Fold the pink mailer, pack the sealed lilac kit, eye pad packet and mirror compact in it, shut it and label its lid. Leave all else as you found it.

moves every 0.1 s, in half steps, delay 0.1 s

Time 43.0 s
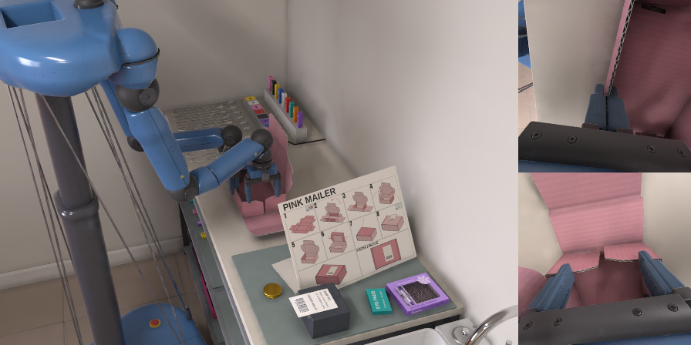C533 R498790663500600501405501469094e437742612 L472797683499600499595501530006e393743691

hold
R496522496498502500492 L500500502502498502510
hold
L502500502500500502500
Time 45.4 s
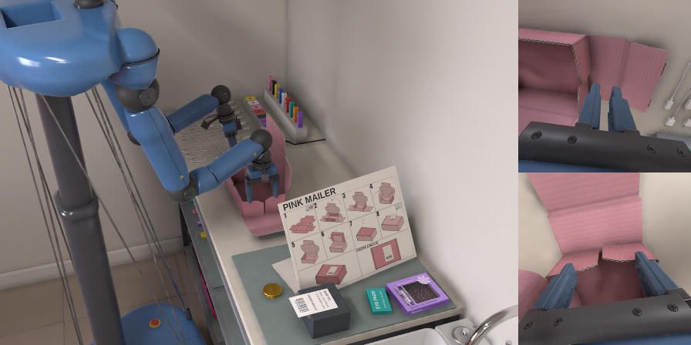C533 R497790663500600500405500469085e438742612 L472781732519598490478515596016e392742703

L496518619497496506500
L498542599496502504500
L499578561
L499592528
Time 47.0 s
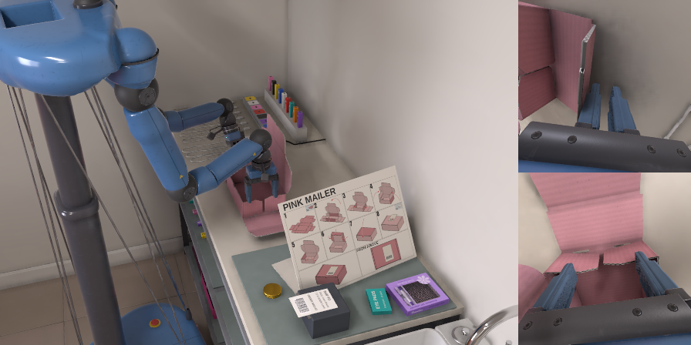C533 R497790663500600500405500469084e437742612 L476804742526589463474543586016e400738715

L508474483483498490500
L510476479481498490500
L511476477478496488500
L512482478483496490500
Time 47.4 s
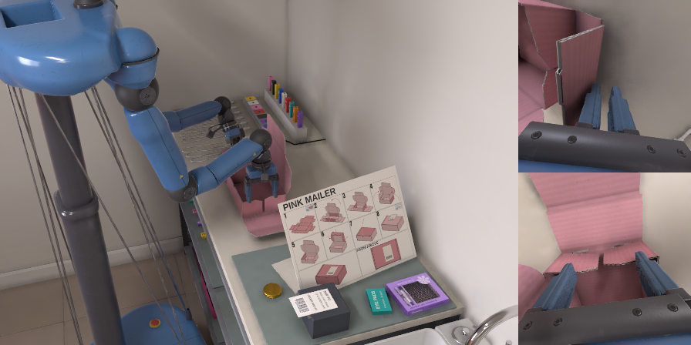C533 R497790663499600500405499469085e437742612 L477798739532582454476555580016e398738715

hold
hold
hold
L504502500
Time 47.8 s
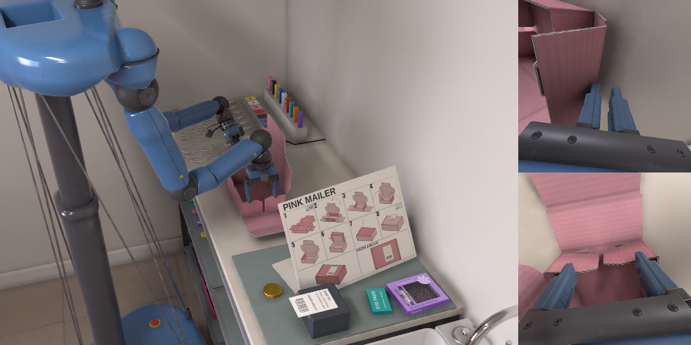C533 R497790663500600500405500469085e437742612 L478795737537577448478561576016e397739715

hold
hold
hold
L504502500500500500540
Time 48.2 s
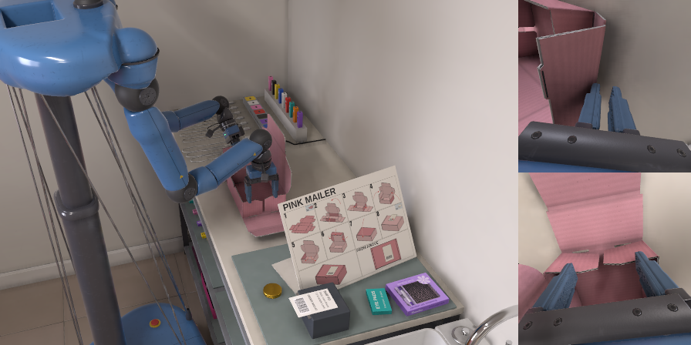C533 R497790663500600500405500469085e437742612 L478795737537577448478562576016e397739715

L504502500500500500540
L504502498500500500540
L504502498500500502540
L504504498500500502528
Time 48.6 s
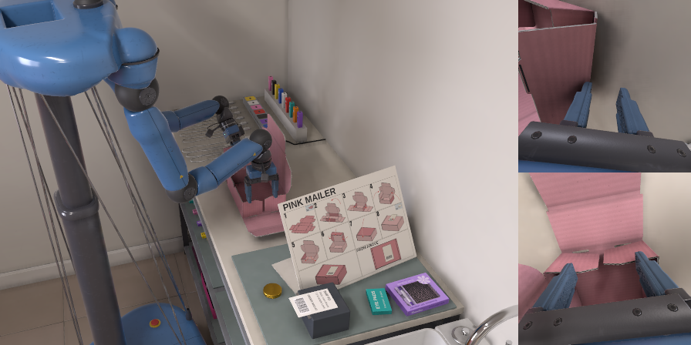C533 R497790663500600500405500469085e437742612 L478795737537577448478562575044e397739715

hold
hold
hold
L505502493496498496500
L509496477480494488500
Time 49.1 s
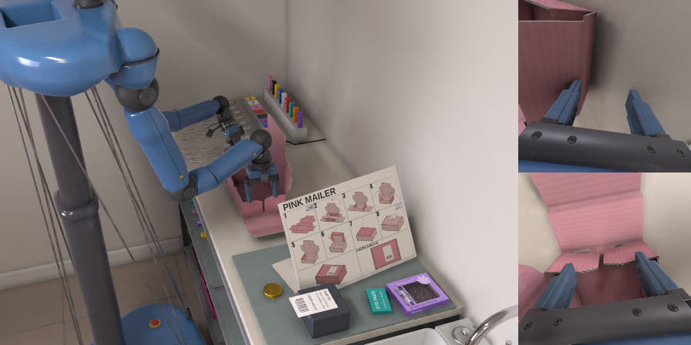C533 R497790663500600500405500469085e437742612 L478795737537577448478562575065e398738715

L514492462474490483500
L517490456480490484500
L518486452490492487500
L520482451501492492500
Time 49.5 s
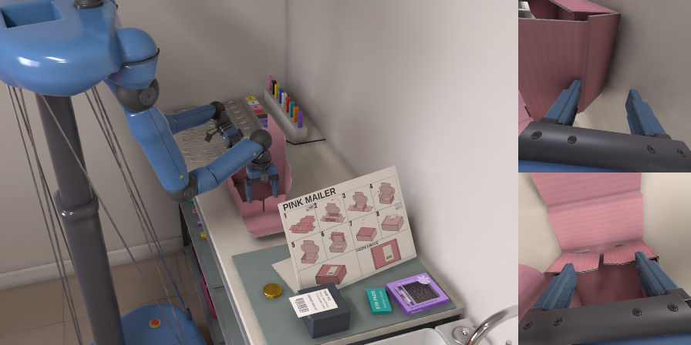C533 R497790663500600500405500469084e437742612 L480793730548564439481575563065e394740713

L520482451510492497500
L520486449514494498500
L518494452520494500500
L516502464534494502500
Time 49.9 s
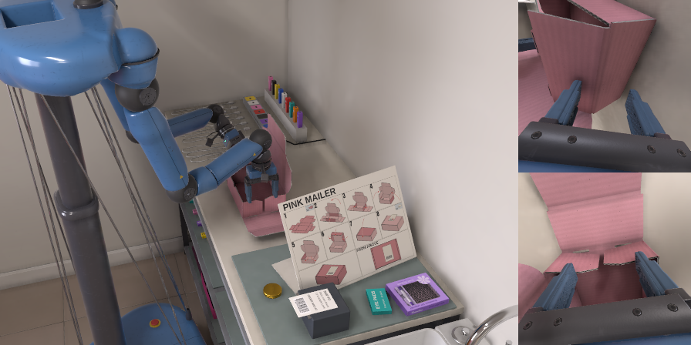C533 R497790663500600500405500469085e437742612 L484789719554565446480572566065e388743705

L511506477547492505500
L509512489555492504500
L506518499559492503500
L505526505559494503500
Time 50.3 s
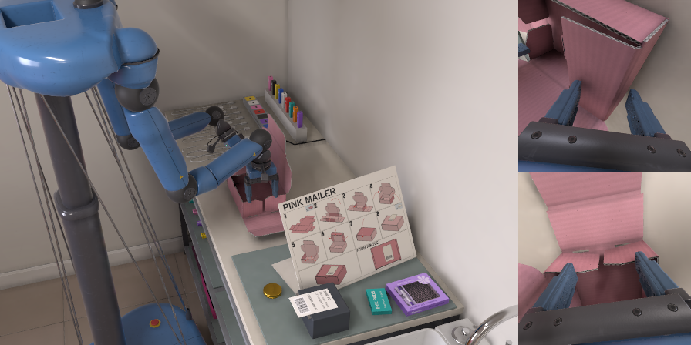C533 R497790663500600501405500469084e437742612 L486789713555579473475547585065e381744697

L503532510555496504500
L502538514547498505500
L500538516535500506500
L500530514519500504500
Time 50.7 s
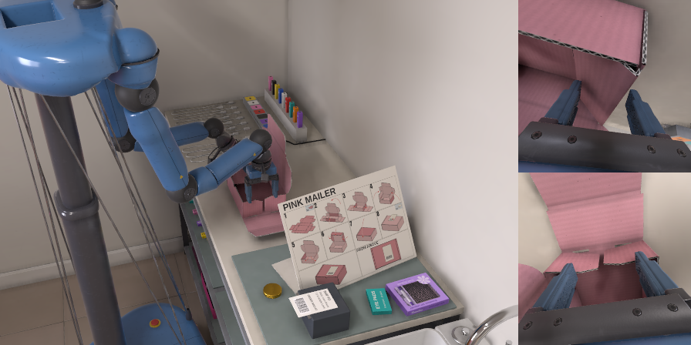C533 R497790663500600501405500469084e437742612 L486795715554584509471509595065e377745694

L499518510
hold
L500504502500500502500
hold
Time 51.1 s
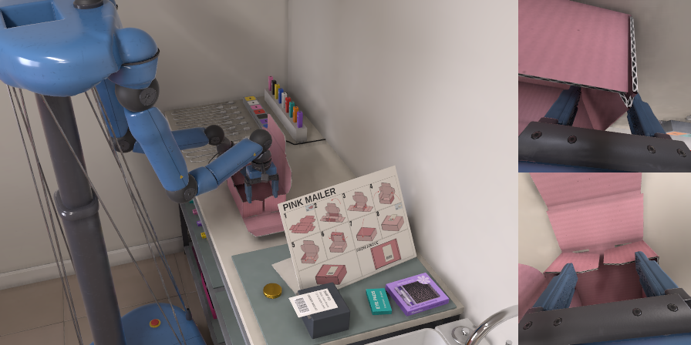C533 R497790663500600501405500469084e437742612 L486799717553584515471501596065e377745694

hold
L502502502500500500460
L502502502500500500460
L502502502500500502460
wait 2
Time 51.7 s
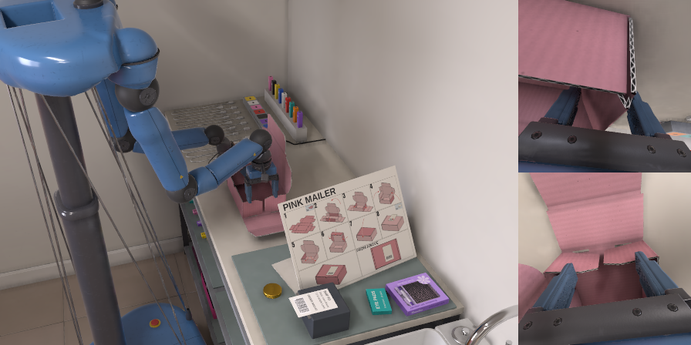C533 R497790663500600501405500469084e437742612 L485800717552584515471501596065e377745694

L502500502502500500460
L503500506502500500463
hold
hold
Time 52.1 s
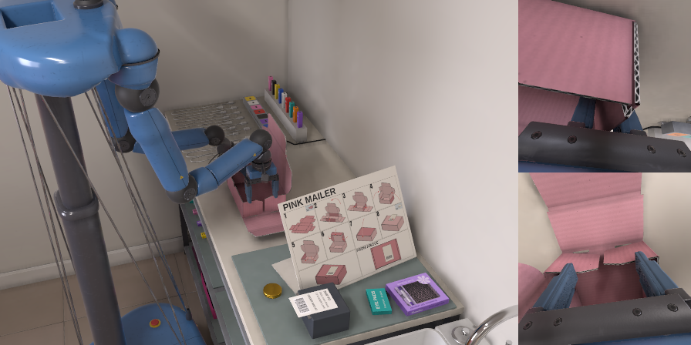C533 R497790663500600501405500469084e437742611 L486800716552584515471501596027e377745694

hold
hold
hold
hold
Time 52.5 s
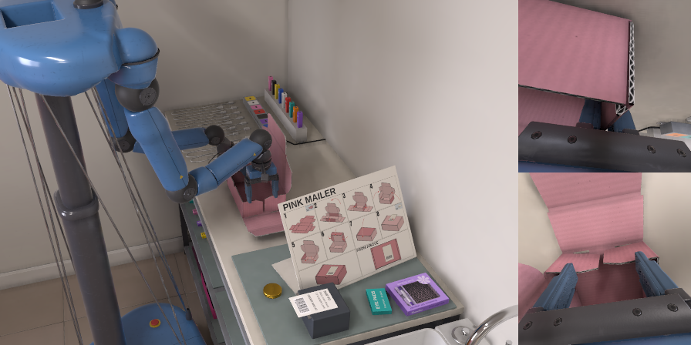C533 R497790663500600500405500469084e437742612 L485800717552584515471501596015e377745694

L502496502
L502496504
L502496504
hold
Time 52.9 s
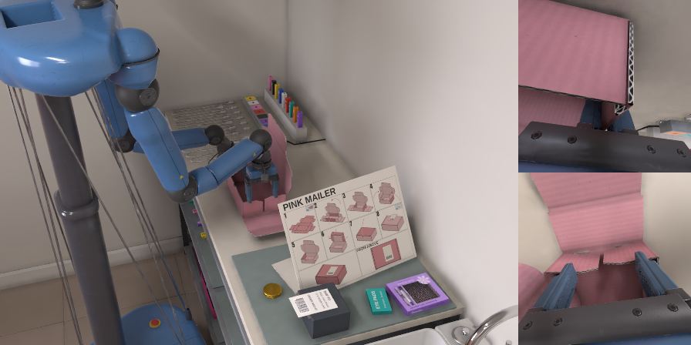C533 R497790663500600500405500469084e437742612 L485800717552584516471500596014e377745694

hold
hold
hold
hold
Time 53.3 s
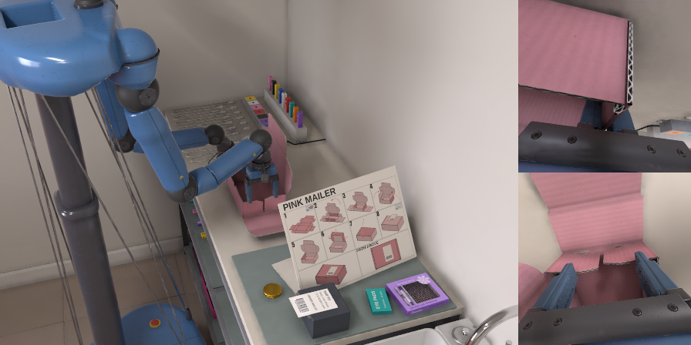C533 R497790663500600500405500469084e437742611 L485799717552584516471499596013e377745694

hold
hold
R500490496500502500497 L502506502498500500506
R501462492500510500500 L502512502
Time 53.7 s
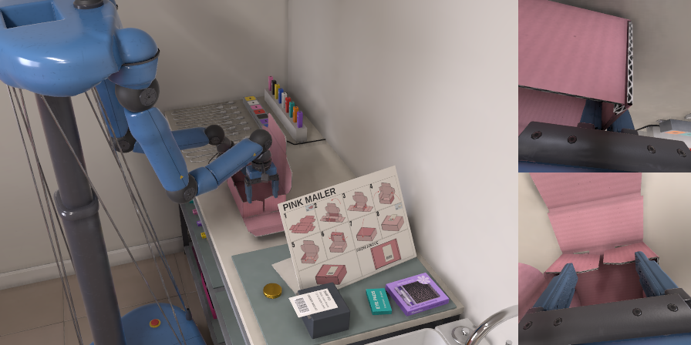C533 R497790663500600500405500469084e437742611 L485799717552584516471499596013e377745694

R511458475504532502500 L500516502
R516474452506552503500 L498518502
R519490439507562505497 L496520500
R521498439509564505500 L496528500
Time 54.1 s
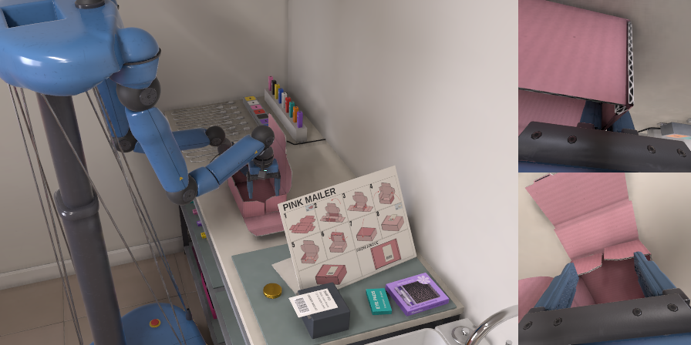C533 R499783657499600503400499492081e437742609 L486801718552584515472500596014e377745694

R523504443507564505497 L496536500500500502506
R526506445507564507500 L494542503500500502506
R526504445507564505497 L494542503
R525504443507566505500 L496542502
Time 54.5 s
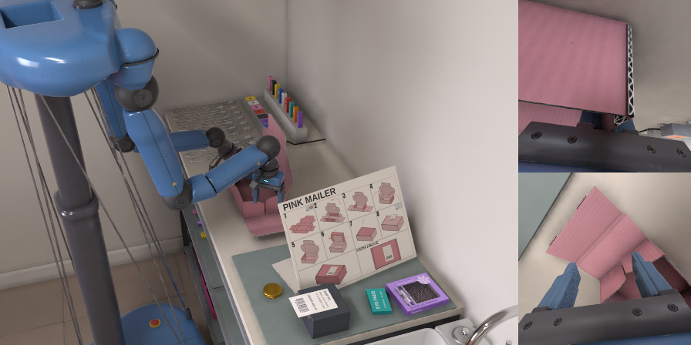C533 R503783643498599510409494540075e435743604 L486803718552584516471500596014e378745694

R526504445507564505497 L496540502
R526504445507564505500
R526504447507562505497
R526504451507558505500
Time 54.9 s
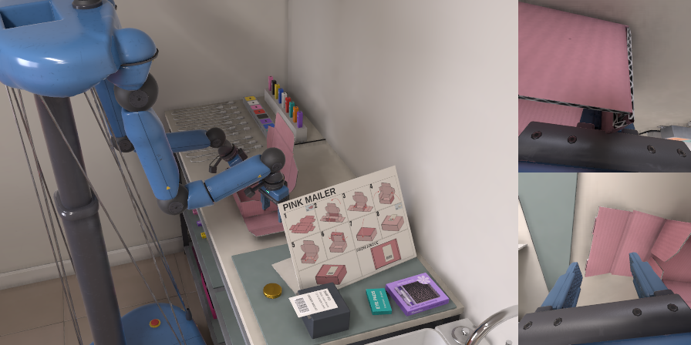C533 R508783630501599517440487579069e433744600 L486803718551584515472500596014e379745694

R522502463504544504497
R516502478502528502500
R509502491500514500497
hold
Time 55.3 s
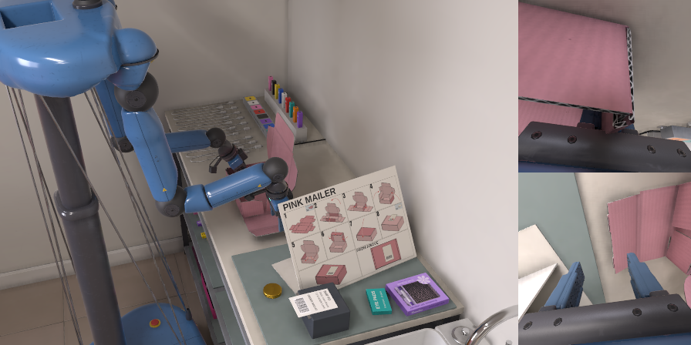C533 R511783621505598520470482594063e432744598 L486803718551585515472500596014e378745694

R504502504498500502497
hold
R505502505500500500497
hold
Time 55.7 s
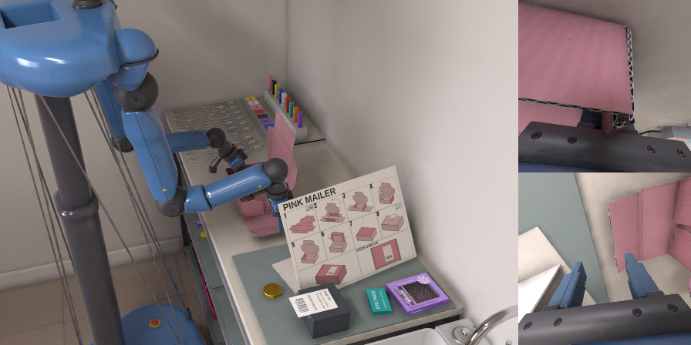C533 R511783620505598520472482594057e432744598 L486803718551585515471500596014e379745694

R504502504500500500497
hold
R504502504498500500497
hold
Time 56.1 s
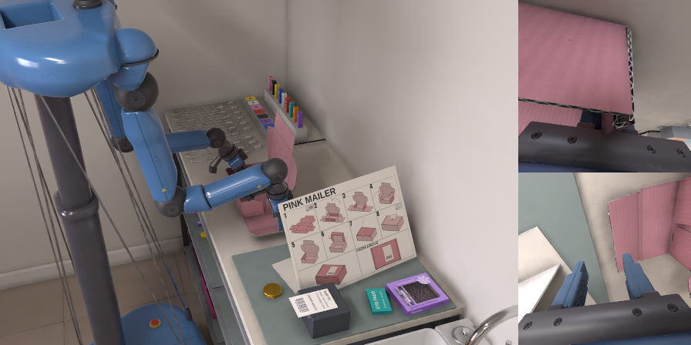C533 R511783620506598520472482594051e432744598 L486803718551585515471500596014e379745694

R504502504500500502497
hold
R504502504500500500497 L496540504
hold
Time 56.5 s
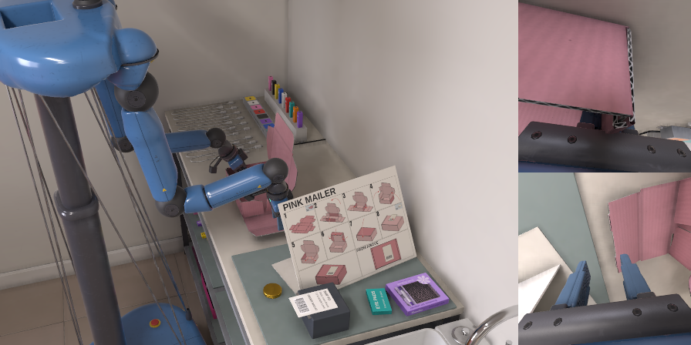C533 R511783620505598520472482594045e432744598 L486803718551585516471500596014e379745694

R505502505498500500497 L497540506
hold
R507502505500500502497
L496540504
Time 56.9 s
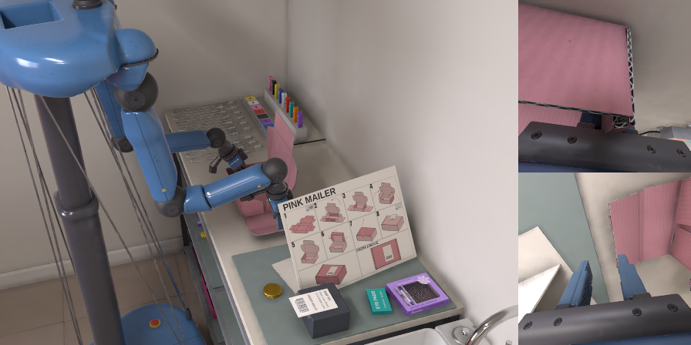C533 R511783620506598519472483594039e432744598 L486804718551585515471500596014e379745694

R504502504500500500497
hold
R505502505498500500497
hold
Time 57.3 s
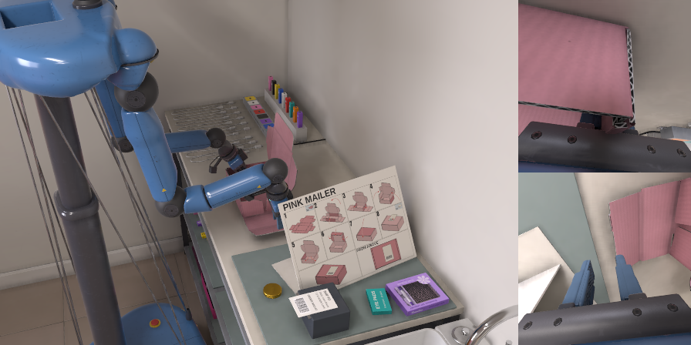C533 R511783620506598520472482594033e432744598 L486804718551585515471500596014e379745694

R505504505500500500497
hold
R504502504500500502497
hold
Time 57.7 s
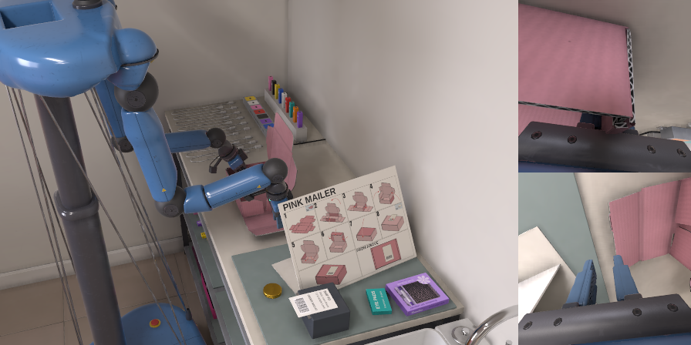C533 R511784620506598520472482594027e431744598 L486804718551585515471500596014e379745694

R505502505498500500497
hold
R504502504500500500497
hold
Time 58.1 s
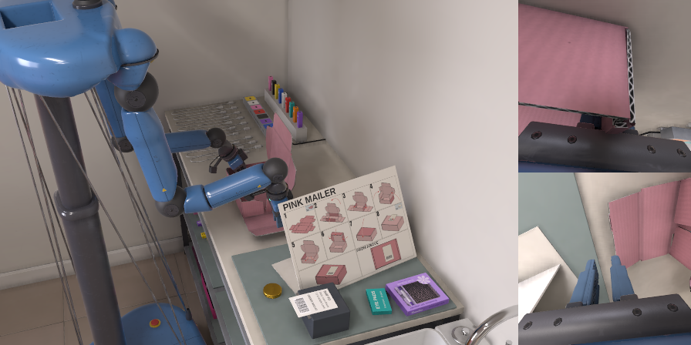C533 R511783620506598519472483594021e432744598 L486804718551585515471500596014e379745694

R503502510 L496534504502500496490
R500504532 L496516504
R497508547 L495500509
R496526533 L491496525
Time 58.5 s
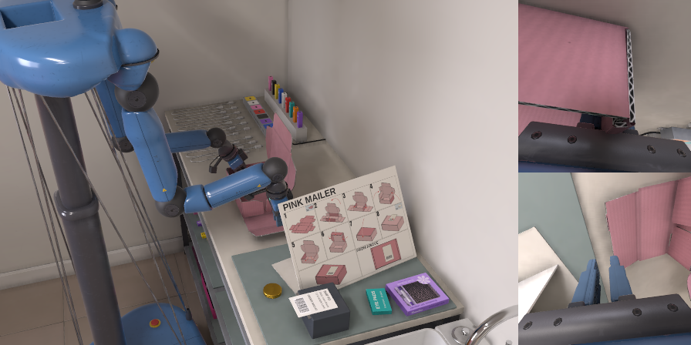C533 R511784623506598520472482594018e431744598 L486804718550585515471500596014e378745694

R497546508500500500497 L490496535
R498566496502500498500 L490498521
R500574496
R500564496
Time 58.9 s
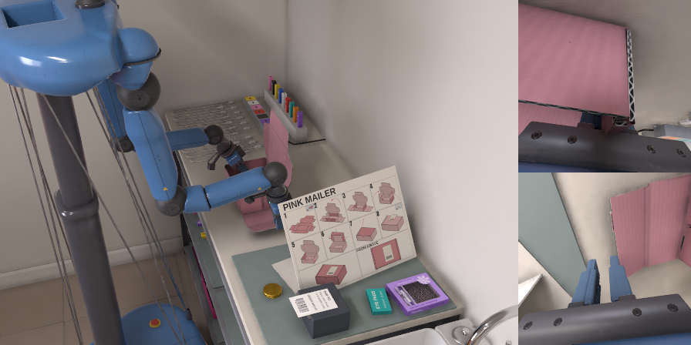C533 R511793627506598520472483594018e430744598 L484803724552584515472500596013e376745694

R502546498
R500526504502500500500
R497510510510500501500
R491504525529500507500 L498500502
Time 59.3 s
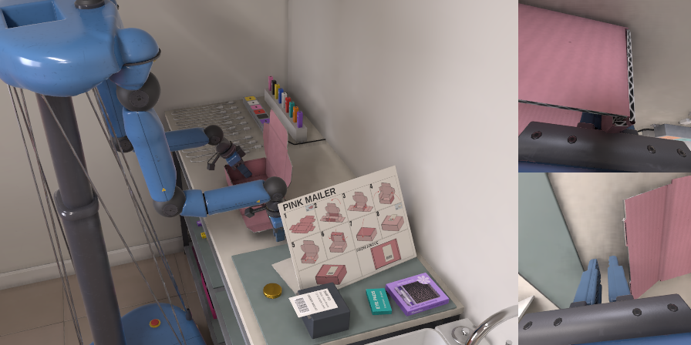C533 R511804627506598521472482594015e429744598 L484803723552584515472500596013e376745694

R487500540542500511500
R486500550529500509500
R483500558513500505500
R481502563504502500500
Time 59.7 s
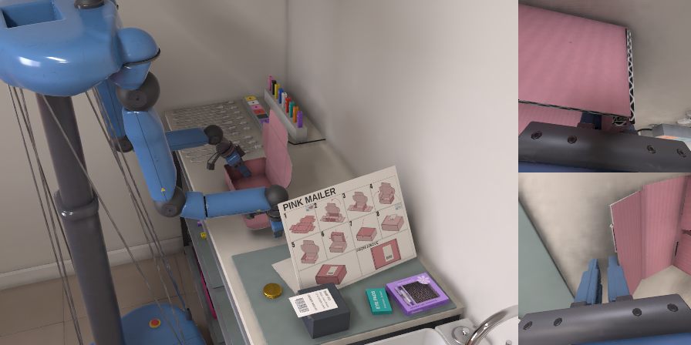C533 R509804634500591542474460588015e430744598 L484803724552584516471500596013e377745694

R477508563504502498503
R483504546506502499500
R497480523512502499500
R496474517518502500500
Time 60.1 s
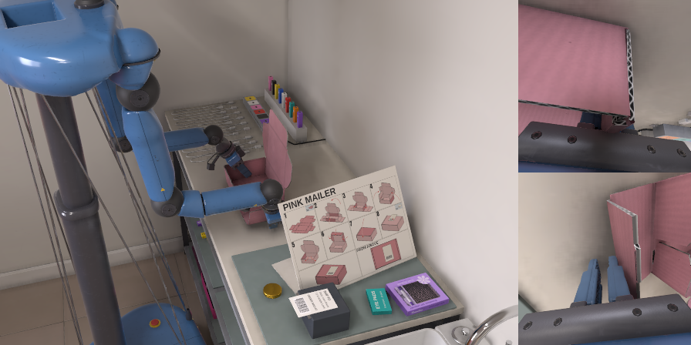C533 R505803646501589546475456586014e428745598 L484803724552584516471500596013e376745694

R494472519522502501500
R493474523524504501500
R495478525522504499500
R496488517514502500500
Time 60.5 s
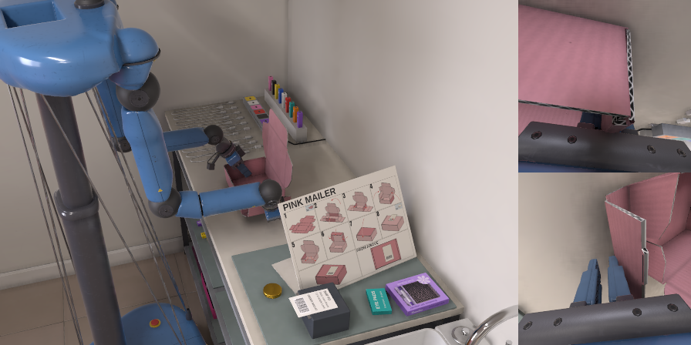C533 R505797649502581559477443579015e426745597 L484803724552584516471499596013e376745694

hold
hold
hold
R500504502500502500540
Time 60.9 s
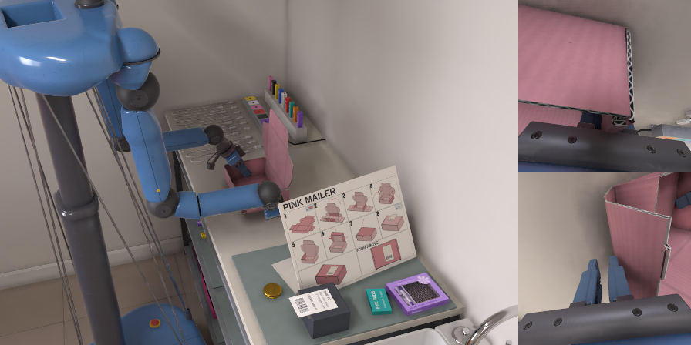C533 R504795651502577564477438575016e425745597 L483803724551584516471499596013e377745694

R500504504500502500540
R500504504500500500540
R498504502500500500540
R500502500498500500527
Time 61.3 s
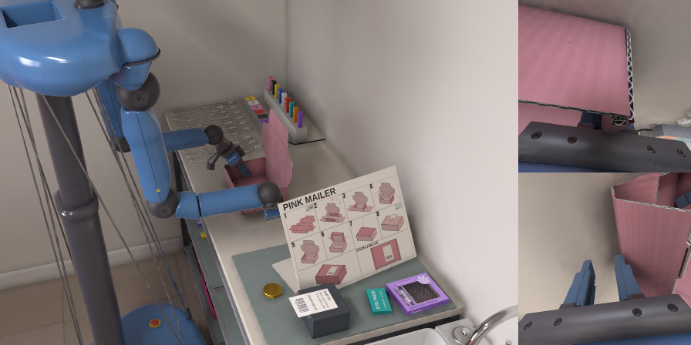C533 R504795651503577564478438575038e425745597 L484803724551584516471500596013e377745694

hold
hold
hold
R500502500
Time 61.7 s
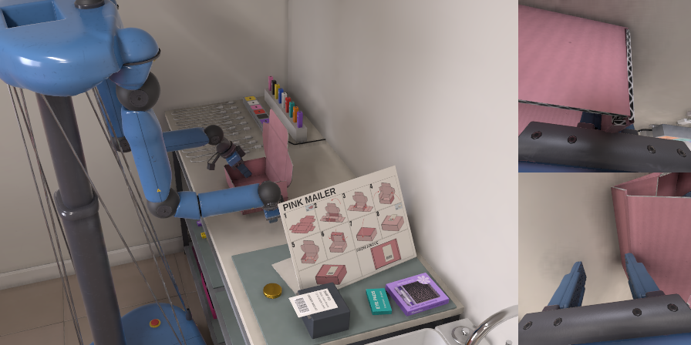C533 R504795651502577564478438575065e425745597 L484803724552584516471500596013e377745694

hold
R498500502504502500500
R497494512518506500500
R495488525530508500500
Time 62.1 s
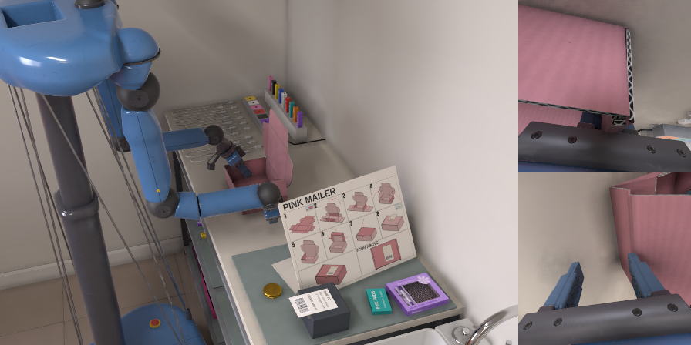C533 R504795652503575566478436573065e425745597 L484803724552584516471500596013e377745694

R492484537528510499500 L500500498
R490484548518510496500
R486482552507508493500
R488478550497508490500
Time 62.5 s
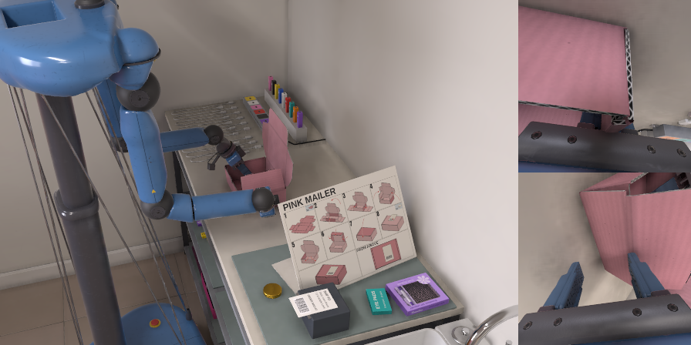C533 R502792661509562578482424563065e420745596 L484803723552584515471501596013e377745694

R486482552491508491500
R482490556485506490500
R487500544472506483500
R493504527461508478500
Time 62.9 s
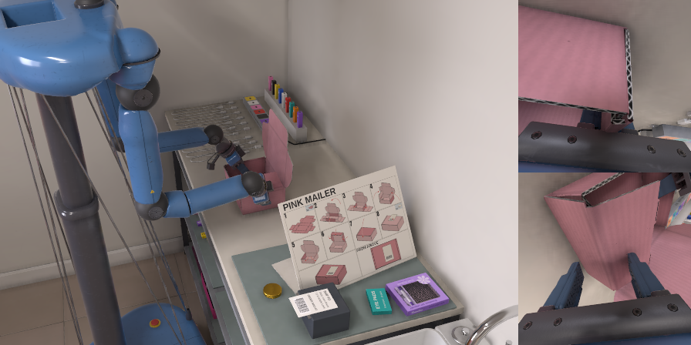C533 R499789671519569570479433571065e417745595 L484803724551584516471500596013e377745694

R498510514455508473500
R502516504450508470500
R505524495450506470500
R505530491450504472500
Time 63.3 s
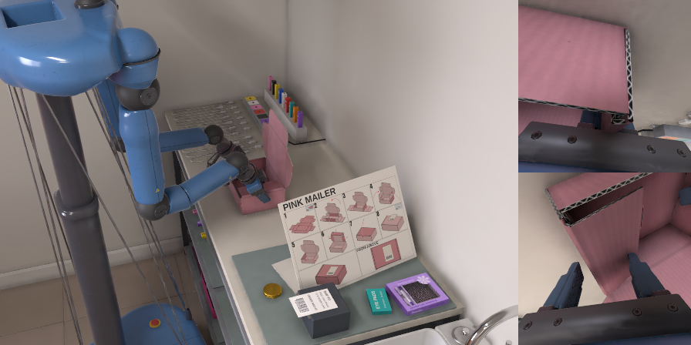C533 R499791674538582542473466590066e417745595 L484803723551584515471500596013e377745694

R507534487455502477500
R506534485464500482500
R504528485479500490500
R503520490
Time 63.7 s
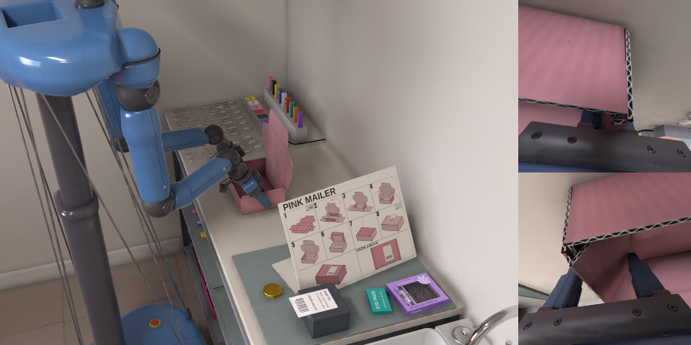C533 R500798671552584516471499596066e421745598 L484803723551584515471500596013e377745694

hold
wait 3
R500500500500500500460
R500500498500500500460
R500500498500500500460
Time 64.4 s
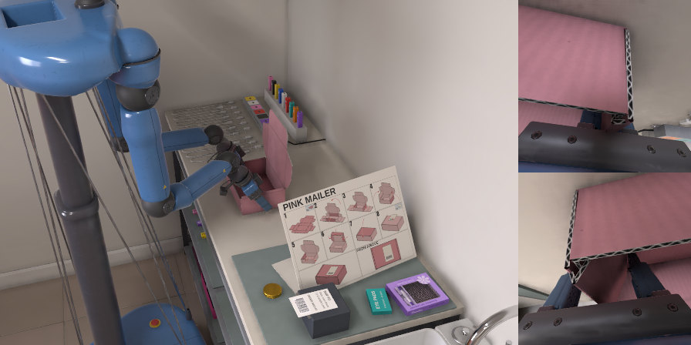C533 R500800670552584516472500596066e421745598 L484803723552584515472500596013e377745694

hold
R502500500498500500460
R502498500500500500460
R502498496500502500466
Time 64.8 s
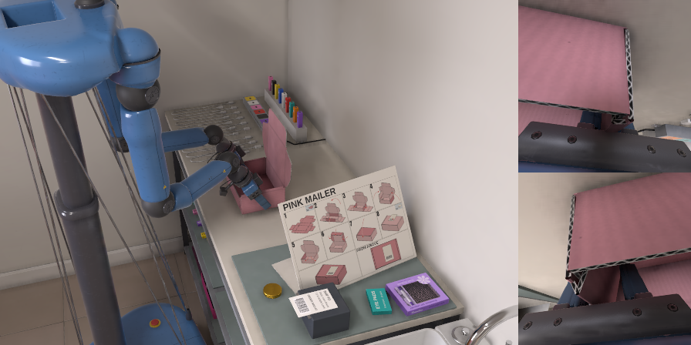C533 R500800671552584516471500596035e421745598 L484803723553584514472501596013e376745694

hold
R500498500
hold
R500496500
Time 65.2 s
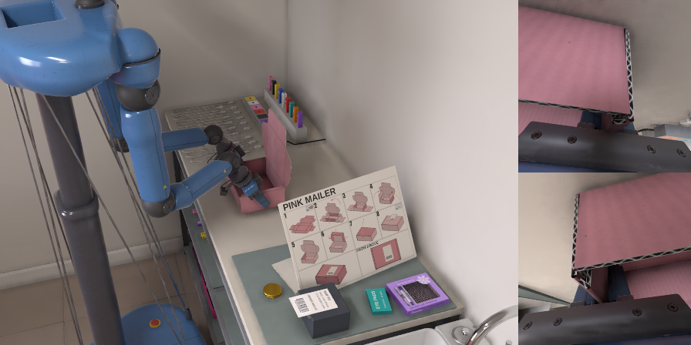C533 R501800670552584515472500596015e421745598 L484803723553584515472501596013e376745694

R500494500
R500494500
R500494500
hold
